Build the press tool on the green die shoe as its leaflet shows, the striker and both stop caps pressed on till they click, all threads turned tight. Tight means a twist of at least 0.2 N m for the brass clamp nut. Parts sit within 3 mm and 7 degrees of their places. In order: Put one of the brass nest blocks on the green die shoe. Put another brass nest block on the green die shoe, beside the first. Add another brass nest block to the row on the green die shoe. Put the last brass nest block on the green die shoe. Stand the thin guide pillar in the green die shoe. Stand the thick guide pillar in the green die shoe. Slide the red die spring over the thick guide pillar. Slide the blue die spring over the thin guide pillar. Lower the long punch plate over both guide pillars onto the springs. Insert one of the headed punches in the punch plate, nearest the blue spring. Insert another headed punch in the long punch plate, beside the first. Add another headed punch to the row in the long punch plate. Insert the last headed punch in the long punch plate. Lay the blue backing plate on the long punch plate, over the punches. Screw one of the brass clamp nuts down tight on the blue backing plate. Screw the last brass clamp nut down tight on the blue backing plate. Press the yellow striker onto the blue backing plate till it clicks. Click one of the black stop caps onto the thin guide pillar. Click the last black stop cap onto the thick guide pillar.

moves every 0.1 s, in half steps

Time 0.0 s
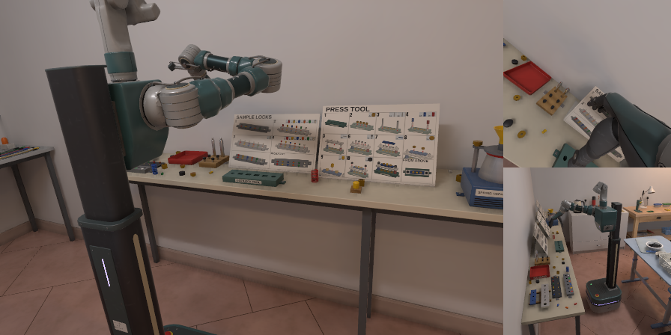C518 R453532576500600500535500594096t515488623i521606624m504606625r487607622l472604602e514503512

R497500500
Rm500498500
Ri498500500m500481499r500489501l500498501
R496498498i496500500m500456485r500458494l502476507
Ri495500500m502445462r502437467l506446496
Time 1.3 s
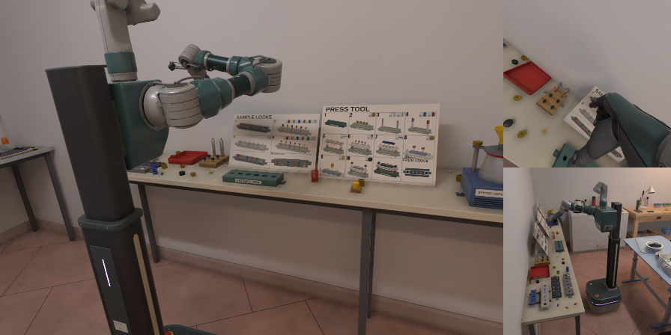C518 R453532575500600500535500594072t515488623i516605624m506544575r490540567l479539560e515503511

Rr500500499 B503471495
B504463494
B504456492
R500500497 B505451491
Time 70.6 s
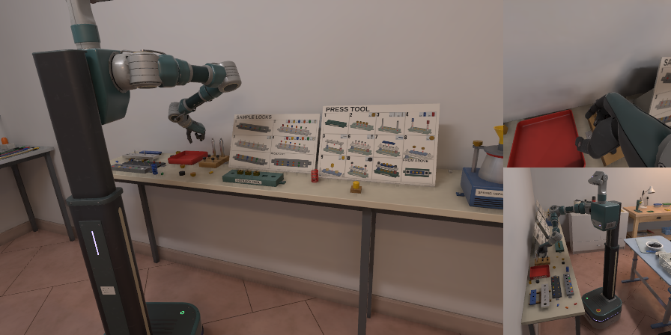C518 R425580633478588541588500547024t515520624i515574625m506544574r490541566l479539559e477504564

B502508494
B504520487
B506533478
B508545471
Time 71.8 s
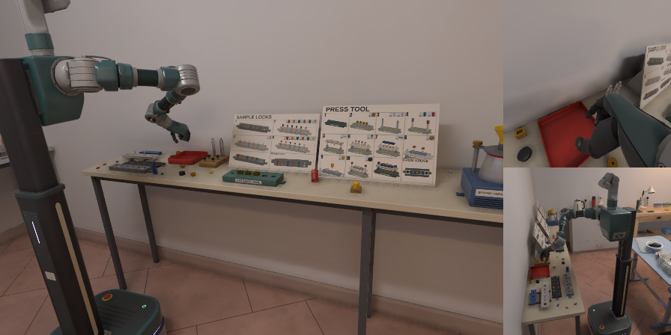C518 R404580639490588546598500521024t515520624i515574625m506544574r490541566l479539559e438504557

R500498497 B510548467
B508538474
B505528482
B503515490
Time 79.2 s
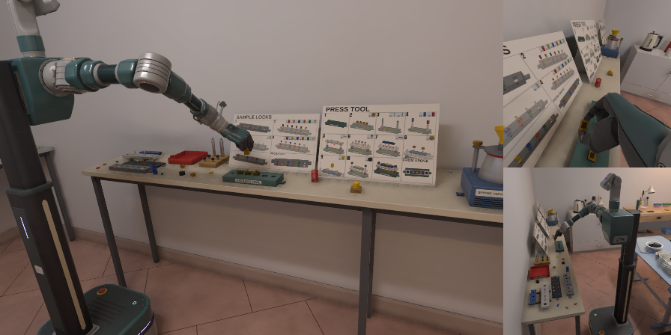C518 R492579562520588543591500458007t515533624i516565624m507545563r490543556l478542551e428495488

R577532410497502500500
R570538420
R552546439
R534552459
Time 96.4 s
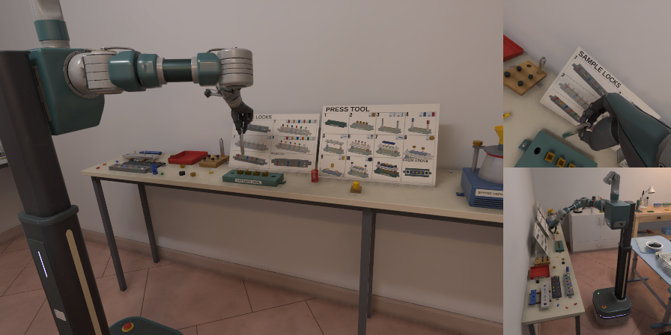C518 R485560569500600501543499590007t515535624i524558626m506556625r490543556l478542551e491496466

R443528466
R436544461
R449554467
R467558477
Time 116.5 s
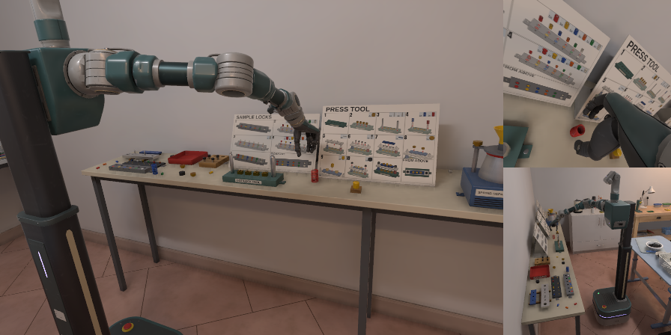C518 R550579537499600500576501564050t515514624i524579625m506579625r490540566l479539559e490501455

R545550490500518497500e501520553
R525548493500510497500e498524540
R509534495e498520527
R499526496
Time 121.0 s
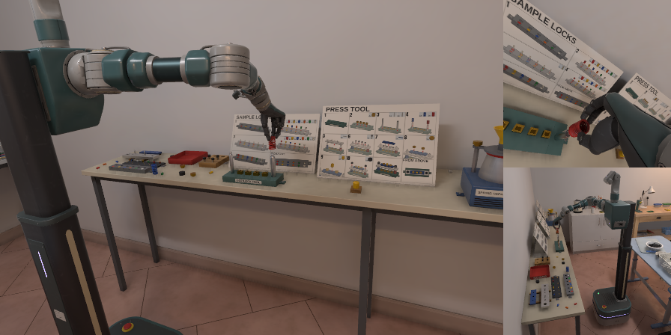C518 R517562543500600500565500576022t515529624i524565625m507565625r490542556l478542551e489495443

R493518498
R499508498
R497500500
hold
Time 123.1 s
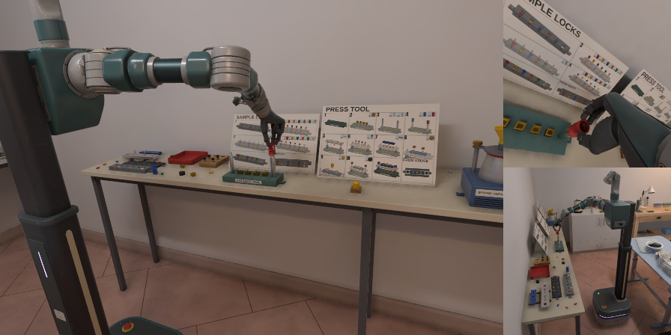C518 R517568542500600500565501576022t515529624i524565625m506565625r490543556l478542551e489497444

R499514498
R499518498
R497526500
R496534498e503500510
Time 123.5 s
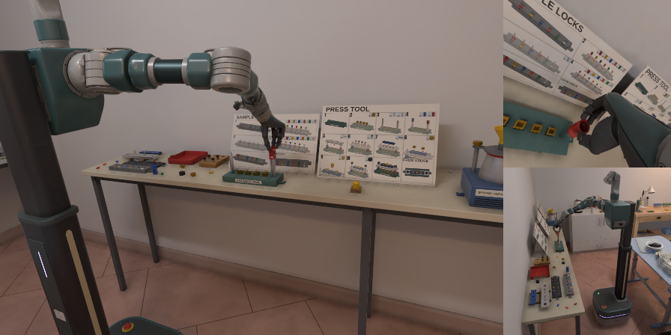C518 R517572542500600500565501576022t515529624i524565625m506565625r490543556l478542551e489497445

R496542498
R497546500502500499500
R496554498
R497552500
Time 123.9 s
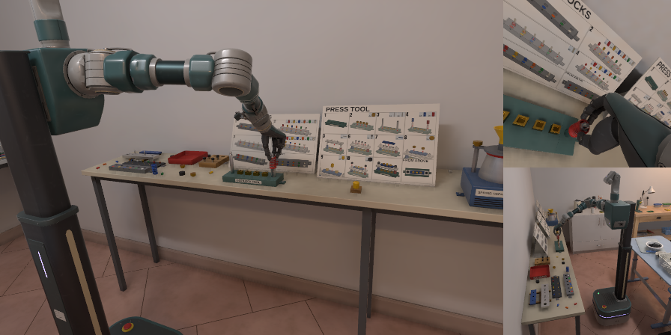C518 R517581542500600500565500576022t515529624i524565625m506565625r490543556l478542551e490499448

R497544500
R497532500
R496522498
R496514498
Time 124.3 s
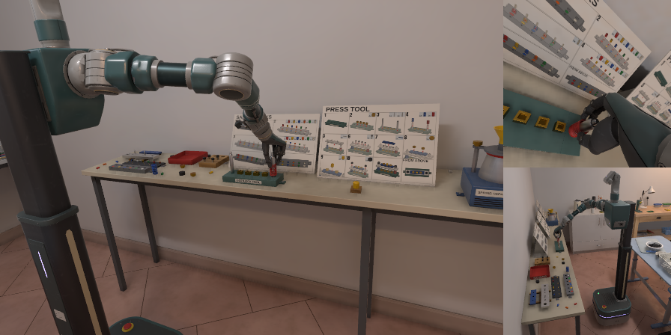C518 R517589542500600500565500576022t515529624i524565625m506565625r490543556l478542551e490501451

R497508500
R497504500
hold
hold
Rt500508498i499496499m500496499
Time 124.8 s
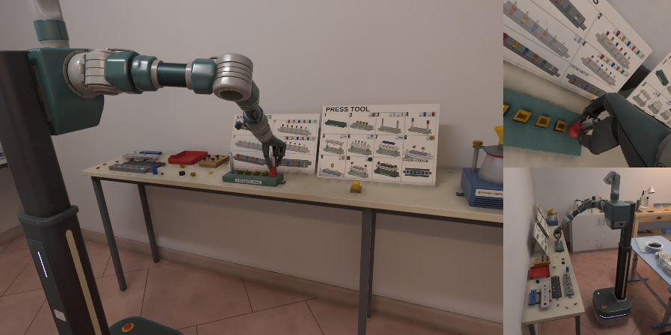C518 R517590542500600500565500576021t515529624i524565625m506564625r490543556l478542551e490502451

Rt500500499i500499500m500499500
Rt500499500i500501500m500501500
Rt500499500i500502500m500502500
Rt500499500i500503500m500503500
Rt500498500i500503500m500503500
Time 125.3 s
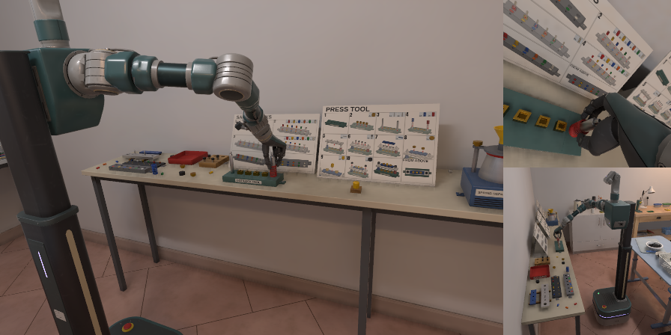C518 R517590542500600500565500576026t515526624i524567625m506567625r490543556l478542551e490502451

Rt500492500i500508500m500508500r500499504l500499503
Rt500491500i500508500m500509500
Rr500498507l501498506
Rt500497500
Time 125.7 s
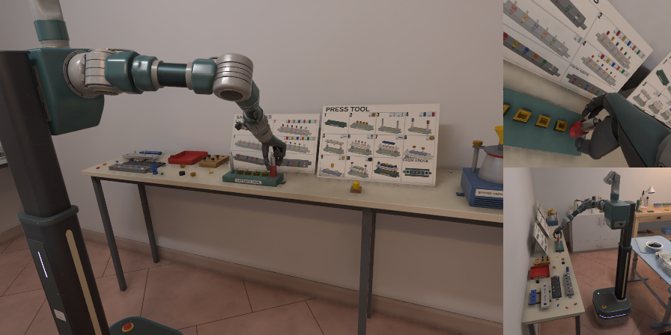C518 R517590542500600500565500576043t515518624i524576626m506576625r490541560l478540554e490502451

Rr500500503l500500503
Rr500500502l500500502
Ri499500500m501500500r500500502l500500502
hold
R497486500r500500502
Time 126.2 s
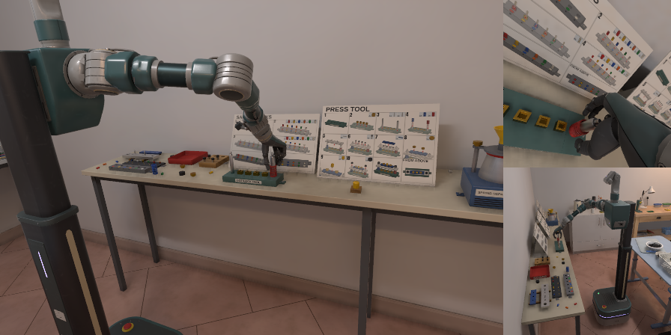C518 R517590542500600500565500576045t515517624i523576626m507577625r490541565l478539559e490502451

R497468500r500499501
R497446500
R496426498
R491422502
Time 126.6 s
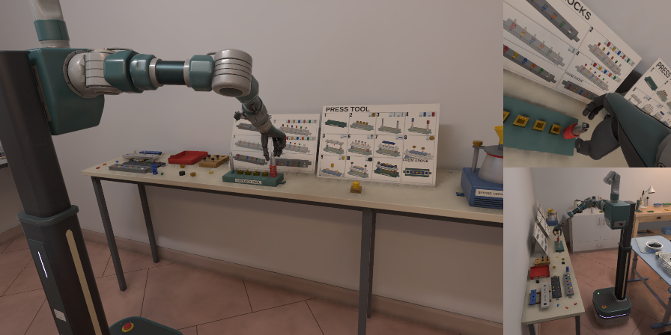C518 R517579542500600500565500576045t515517624i523576626m507577625r490540566l478539559e490499448

R481430505500498500500
R455446517
R422460530500496500500
R395472544500494500500
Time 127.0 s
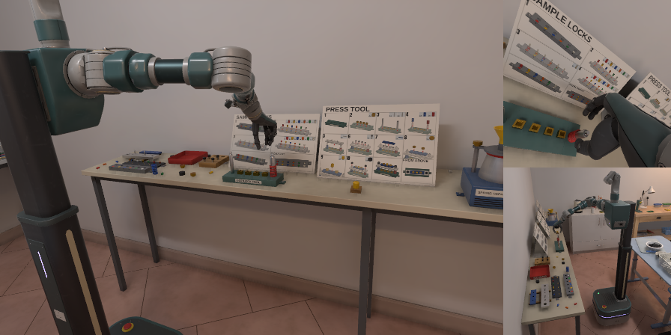C518 R506569547500600500563500578045t515517624i523576626m507577625r490540566l478539559e489497446

R380480548500492500500e506502543
R374486550500494500500e507500558
R373490551500494500500
R371496552500492500500
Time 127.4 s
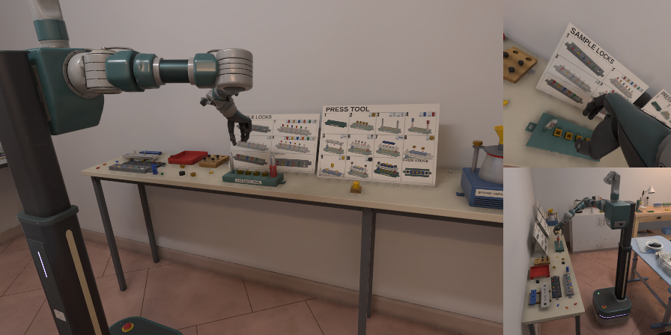C518 R481566557500600500560500580045t515517624i523576626m507577625r490540566l478539559e491498457

R370498551500492500500
R371500550500492500500
R371502550500492500500
R371506550500492500500
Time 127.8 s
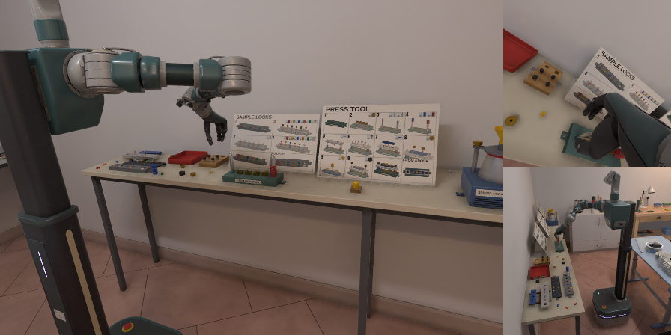C518 R459567566501600500555499583045t515517624i523576626m507577625r490540566l478539559e489502476

R371508550500492500500e469520610
R373510551500492500500e462516611
R373510551500492500500
R371514550500492500500
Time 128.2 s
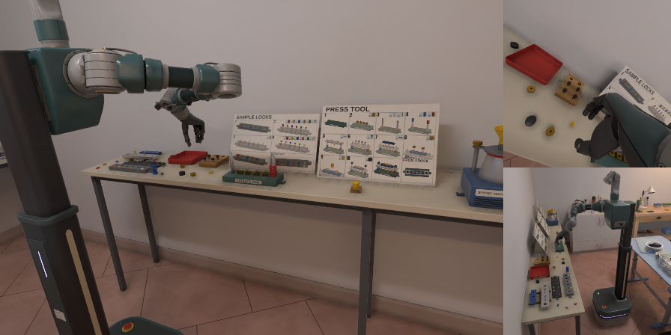C518 R430569577500600500550500586045t515517624i523576626m507577625r490540566l478539559e481506499

R371514550501494502500
R373518548501494502500
R374520550500494500500
R374526547500492500500
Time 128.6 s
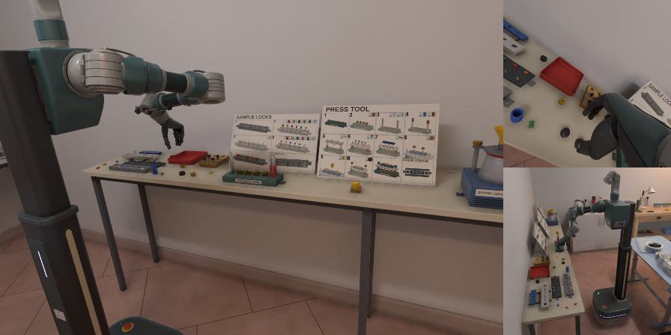C518 R405573587500600500546500589045t515517624i523576626m507577625r490540566l478539559e466511519

R376530549
R385538544502494499500
R397542540502494499500
R418546531
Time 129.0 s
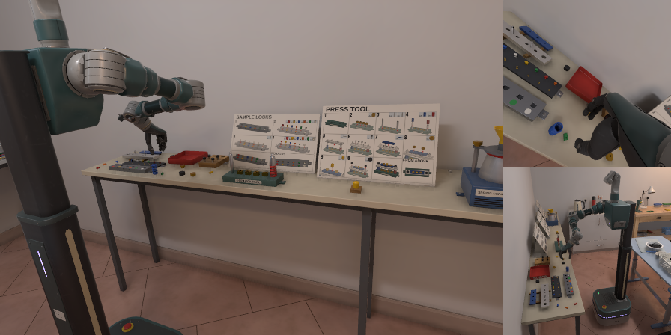C518 R383581596501600500543500590045t515517624i523576626m507577625r490540566l479539559e446517533

R442550520
R467546510
R487536503
R497522500
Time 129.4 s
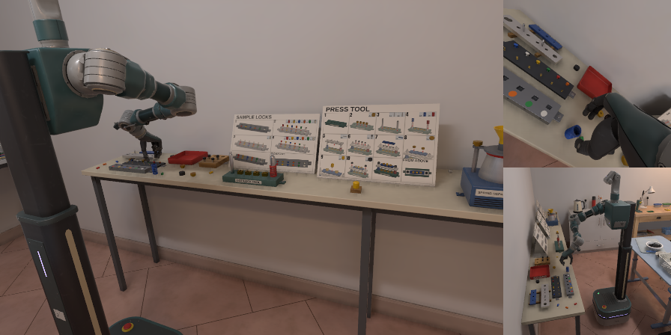C518 R377589598500600500543500590045t515517624i523576626m507577625r490540566l479539559e437522535

R499510498
R499502498
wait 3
R499508498t500503500i500497500m500497500
R498516497t500505500i500495500m500495500
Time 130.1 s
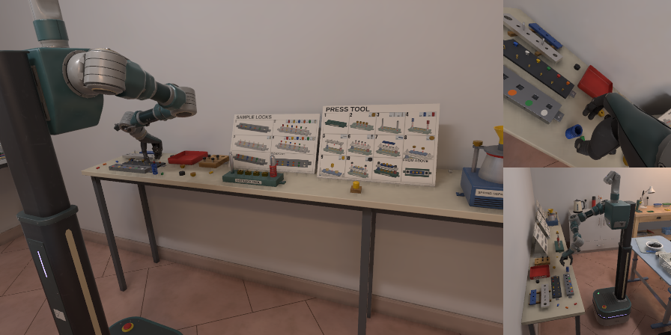C518 R377591598500600500543500590044t515517624i523576626m507576625r490540566l479539559e437522535

R498524497t500505500i500495500
R498526497t500505500i500495500m500495500
R499524498500500500500t500504500i500495500m500495500
R498518497t500504500i500495500m500495500
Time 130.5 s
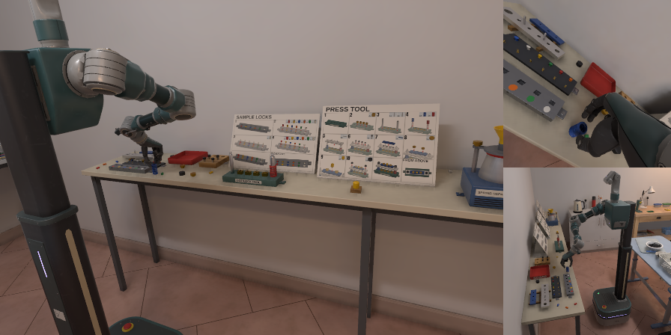C518 R377596598500600500543500590031t515523624i523569626m507569625r490540566l479539559e436525535

R499508498t500504500i500495500m500495500
Rt500504500i500494500m500495500
Rt500505500i500494500m500495500
Rt500505500i500494500m500495500
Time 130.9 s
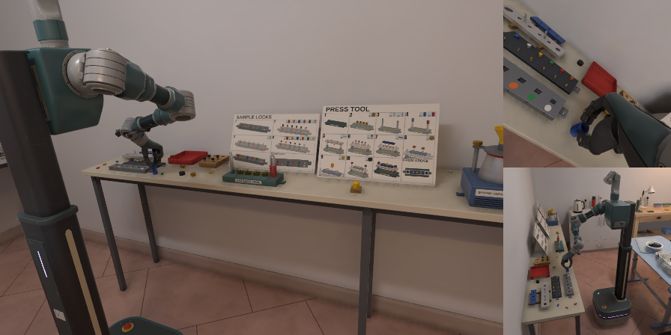C518 R377597598500600500543500590021t515527625i523563626m507564625r490540566l479539559e436525534

Rt500503499i500498499m500499499
Rt501509497i499496498m499497498r500501499l500500499
Rt501515495i499494497m499495497r500500497l501500497
Rt501516495i499493497m499493497
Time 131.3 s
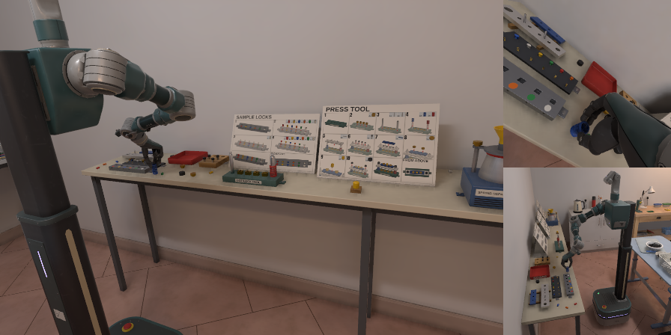C518 R377597598500600500543500590019t515529624i524562625m506563625r490540565l479539558e436525534

Rt501515496i499492498r500500497
Rr500500497l500500498
Rl500500498
R499490498i498491497r500500497l500501498
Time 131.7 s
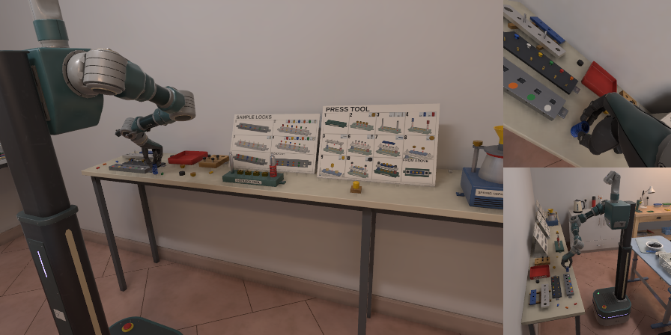C518 R377597598500600500543500590018t515530624i524562626m506563625r490540561l479539555e436525534

R499472498e507494499
R506448495r500501497l500501498
R520426490
R543412484
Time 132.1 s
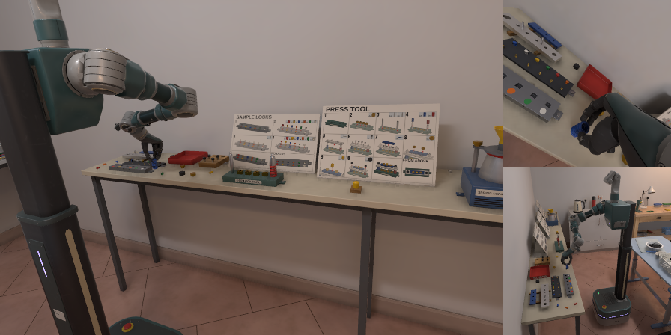C518 R379588597500600500543500590018t515529624i523562625m506563625r490541558l479541553e440522534

R569410474t502514496r499501498l500501498
R590418466
R600430460
R608440459r500502499
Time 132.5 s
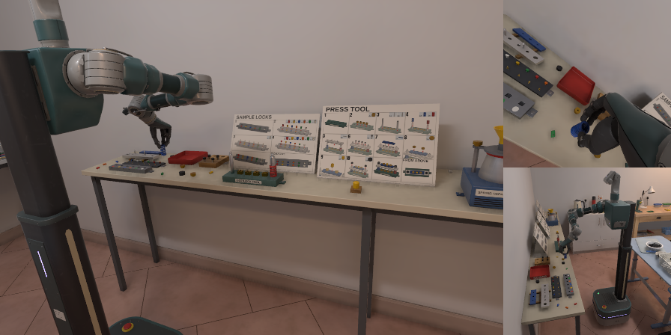C518 R395571591500600501542499591018t515529624i523562625m506563625r490541556l478542551e457511527

R611448457e594466422
R614456457
R612462455
R615464456
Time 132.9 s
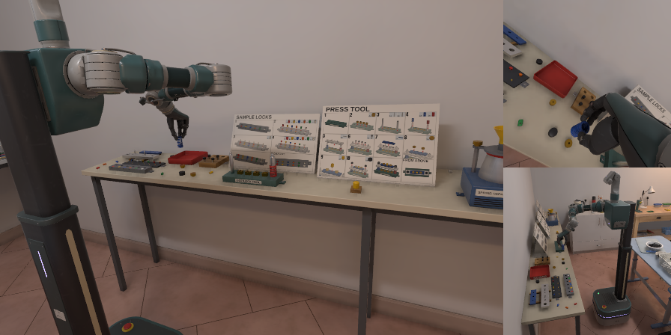C518 R419562583500600501542499591018t515529624i523562625m506563625r490543556l478542551e475504510

R615470456
R617474455
R617480455
R617484455
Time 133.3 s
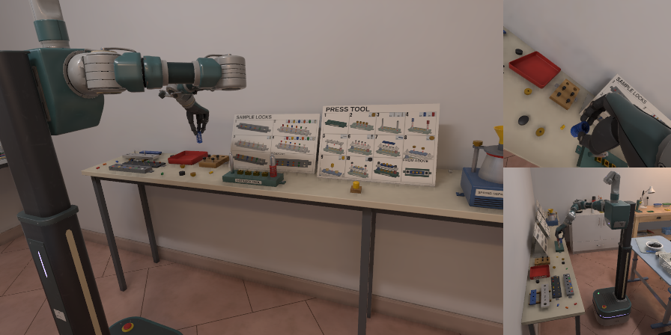C518 R443557574500600501542499591018t515529624i523562625m506563625r490543556l478542551e487499488

R617490455
R611498457
R599508461
R578520470
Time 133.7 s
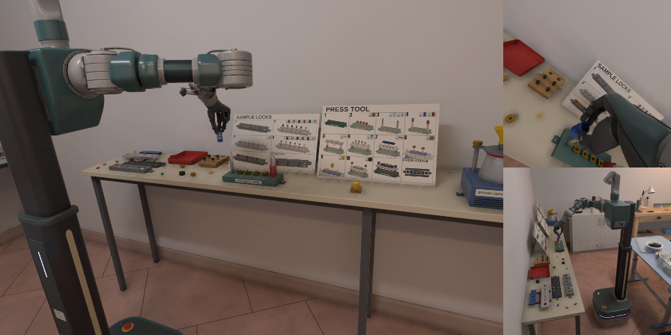C518 R466556566500600501542499591018t515529624i523562625m506563625r490543556l478542551e491497468

R554532478
R530536487
R511532494
R502520499
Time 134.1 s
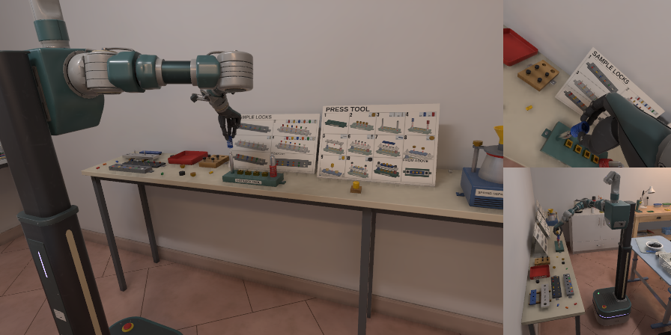C518 R474563563500600501542499591018t515529624i523562625m506563625r490543556l478542551e491499463

R496510498
hold
hold
hold
R496500498
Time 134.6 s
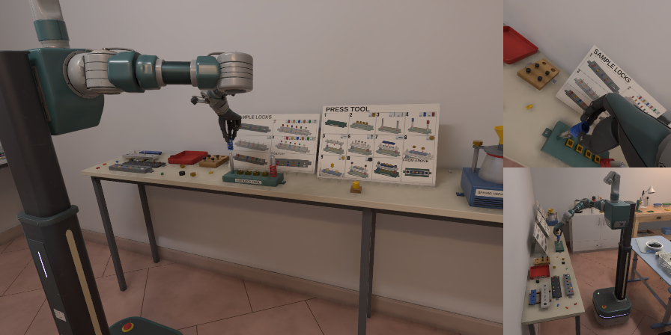C518 R474564563500600501542499591018t515529624i523562625m506563625r490543556l478542551e491499463

R493502498
R495506496
R496508498
R496510498
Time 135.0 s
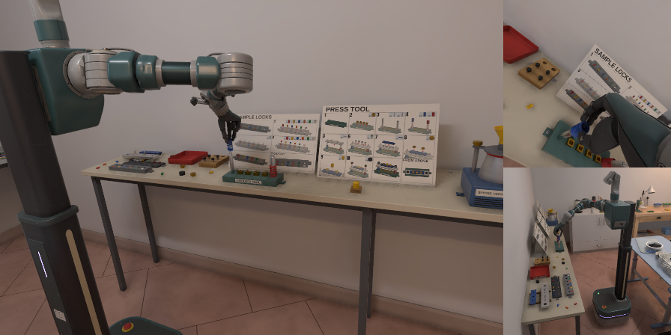C518 R473565562500600501543499590018t515529624i523562625m506563625r490543556l478542551e491500463

R496510498
R496512498
R497512500
R497516500
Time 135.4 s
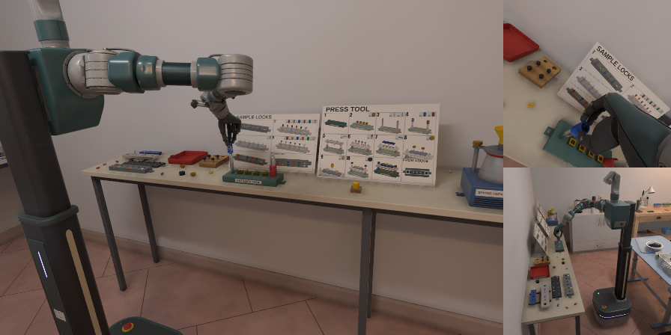C518 R473568562500600501543499591018t515529624i523562625m506563625r490543556l478542551e491501463

R497518500
R496526498
R496534498e499504508
R499544498e499506511
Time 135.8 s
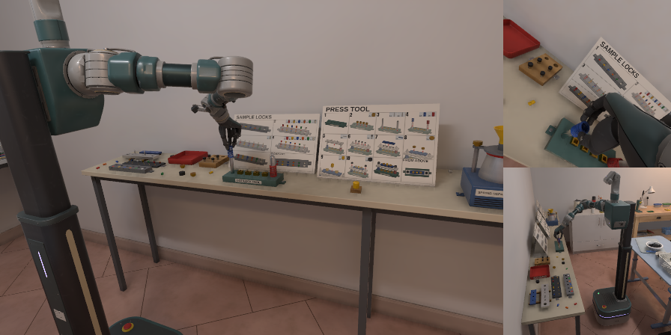C518 R473574562500600500543500591018t515529624i523562625m506563625r490543556l478542551e490502464

R499548498500500500500e497514512
R498552497
R496550498
R497544500
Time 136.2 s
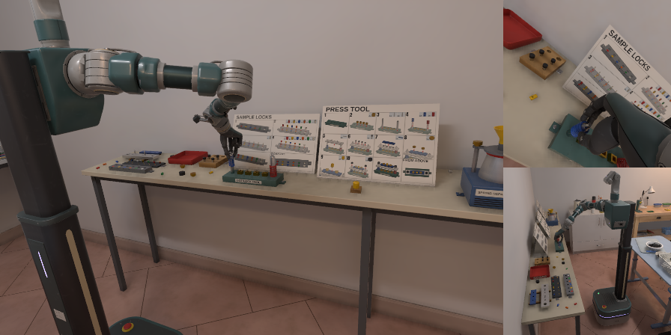C518 R473584562500600500543500591018t515529624i523562625m506563625r490543556l478542551e490505466

R497534500
R496522498
R497514500
R497510500
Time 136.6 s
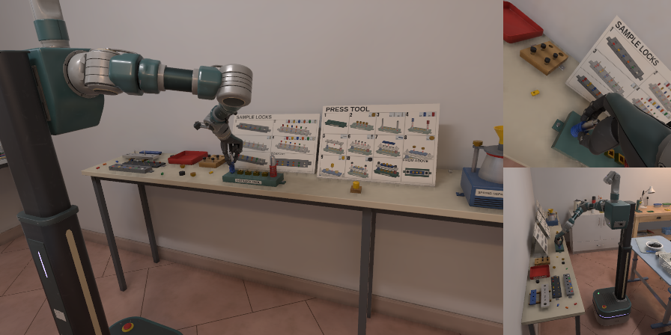C518 R473589562500600500543500590018t515529624i523562625m506563625r490543556l478542551e489508468

R497506500
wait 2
Rt502511497i499493498m501496499
Rt501504499i500498499m500498499
Rt500499500i500501500m500501500
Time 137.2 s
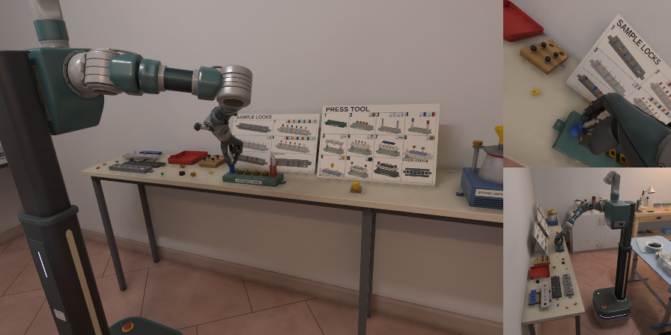C518 R473590562500600500543500590019t515529624i524562625m506563625r490543556l478542551e489508468

Rt500499500i500501500
Rt500498500i500502500m500502500
Rt500498500i500502500m500503500
Rt500495500i500507500m500506500r500499501l500499501
Rt500490500i500512500m500511500r500499502
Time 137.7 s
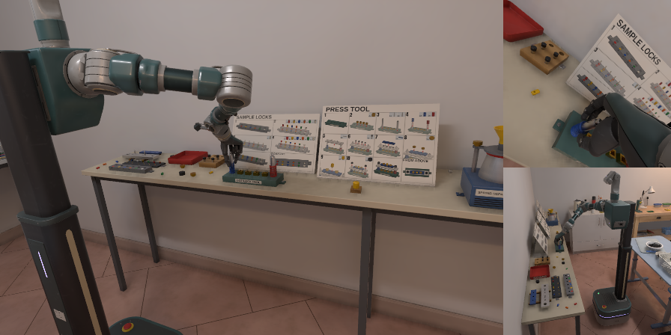C518 R473590562500600500543500590029t514524624i524568625m506568625r490542556l478541551e489508468

Rt500485500i500516500m500515500r500498506l501498505
Rt501482500i500518500m500518500r500499504l501499504
Rt501486500i500515500m500515500r500497504
Rr500498503l501499503
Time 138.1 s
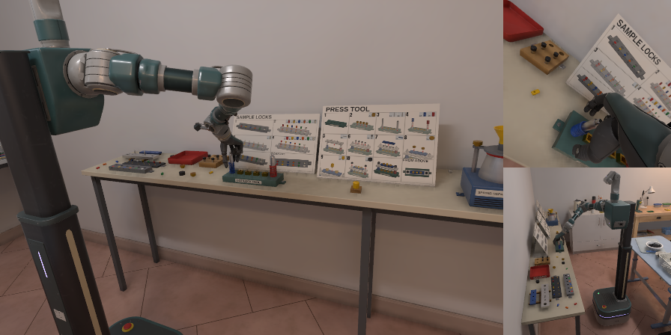C518 R473590562500600500543500590065t515507624i524587626m506587625r490541561l479540555e489508468

Rr500499503
Rr500500502l500499503
Rr500500502
R499498498r500501502
R499494498l500501501
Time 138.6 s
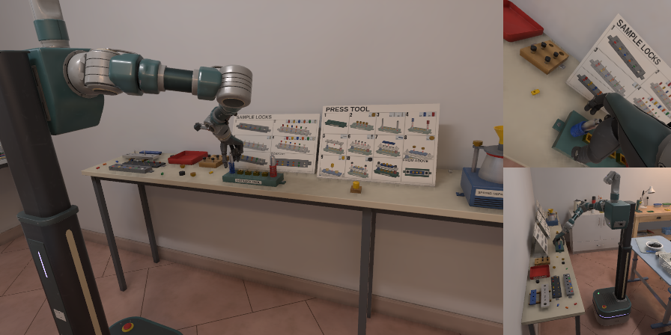C518 R473590562500600500543500590072t515504624i524590625m506590625r490540565l479538559e489508468

R499480498
R496464498
R494440499
R497424500499502498500
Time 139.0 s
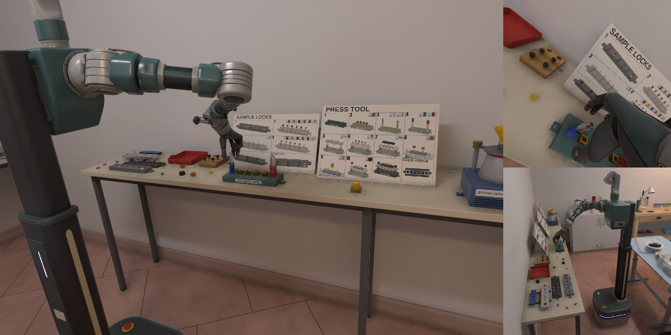C518 R473584562500600501543500590072t515504624i524590625m506590625r490540566l478539559e490506466

R498422501499516498500
R497438500500532500500
R496458501500538500500
R497474500500536500500
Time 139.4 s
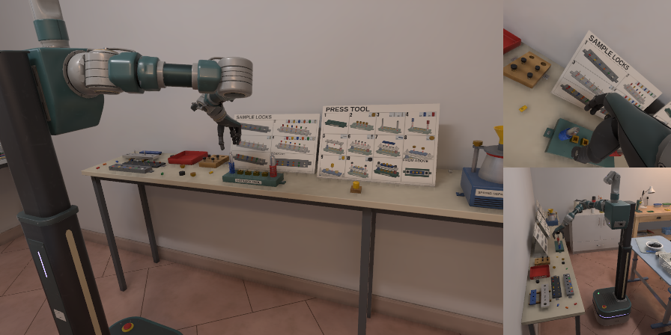C518 R473571562500600500560500580072t515504624i524590625m506590625r490540566l478539559e490503467

R497484500500528500500
R497490500500520500500
R497494500500510500500
R497496500
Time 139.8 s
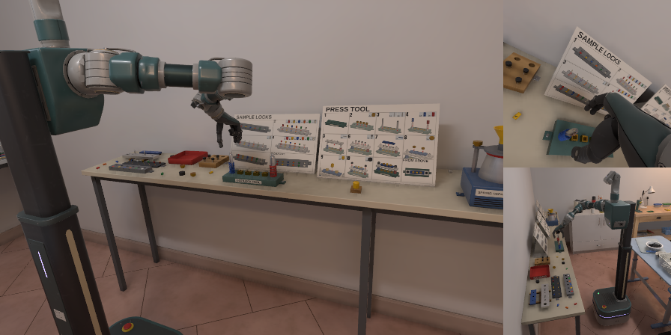C518 R473569562500600500569500572072t515504624i524590625m506590625r490540566l478539559e490503470

hold
R497498500499500498500
hold
hold
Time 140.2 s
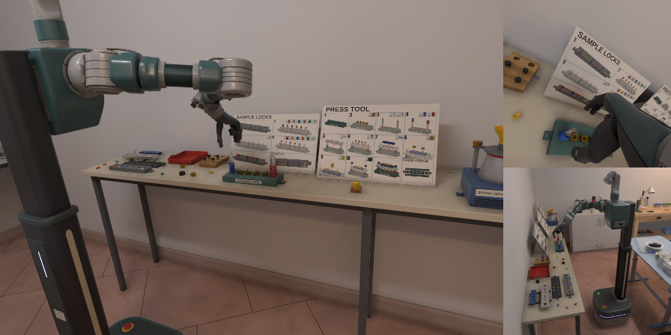C518 R473569562500600500569500572072t515504624i524590625m506590625r490540566l478539559e490503470

hold
B501500502
B502501510
B505503521
R497500500 B507506533
